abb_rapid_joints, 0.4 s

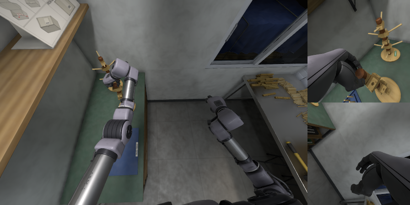R joints -20 40 130 0 -65 20, 418 -435 350, 19 -39 -90, 98 6 18, 43, tips 15 18 124, 23 76 125, 5 76 125, -11 40 66, -27 38 59. L joints 57 -19 37 -47 -88 80, 694 161 380, 0 0 -100, -42 -91 0, 24, tips 15 -27 124, 22 -68 125, 5 -66 124, -11 -40 63, -27 -38 57. Torso joints 722. Base. Camera 221 -13 964, 43 -9 -90, -21 -98 0
T_ROB_R: MoveAbsJ [-19.9,40.4,130.0,0.3,-65.1,20.3], vmax, fine, tool0;
T_ROB_R: g_MoveTo 43.3;
T_ROB_R: Set_thumb [15.0,17.6,124.1];
T_ROB_R: Set_index [23.1,76.2,125.2];
T_ROB_R: Set_middle [5.0,75.5,125.1];
T_ROB_R: Set_ring [-11.3,39.7,65.6];
T_ROB_R: Set_little [-27.1,37.9,59.2];
T_ROB_L: MoveAbsJ [56.7,-19.2,36.8,-46.9,-88.4,79.6], vmax, fine, tool0;
T_ROB_L: g_MoveTo 24.4;
T_ROB_L: Set_thumb [14.5,-27.2,123.8];
T_ROB_L: Set_index [22.3,-67.6,125.4];
T_ROB_L: Set_middle [5.0,-65.6,124.5];
T_ROB_L: Set_ring [-11.4,-40.4,63.0];
T_ROB_L: Set_little [-27.1,-37.7,56.6];
Set_torso [722.0];
Set_base [0.0,0.0,0.0];

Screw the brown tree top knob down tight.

T_ROB_R: MoveAbsJ [-20.0,40.5,130.0,0.3,-65.1,20.4], vmax, fine, tool0;
T_ROB_R: Set_thumb [14.9,17.7,124.1];
T_ROB_R: Set_index [23.4,75.8,124.9];
T_ROB_R: Set_ring [-11.5,40.5,64.9];
T_ROB_R: Set_little [-27.4,37.8,59.3];
T_ROB_L: MoveAbsJ [45.5,-17.9,60.1,-36.3,-77.9,38.7], vmax, fine, tool0;
T_ROB_L: g_MoveTo 9.5;
T_ROB_L: Set_thumb [18.3,-54.0,114.9];
T_ROB_L: Set_index [21.3,-51.4,120.6];
T_ROB_L: Set_middle [5.0,-54.7,120.5];
T_ROB_L: Set_ring [-11.4,-41.4,58.1];
T_ROB_L: Set_little [-27.1,-37.7,53.4];
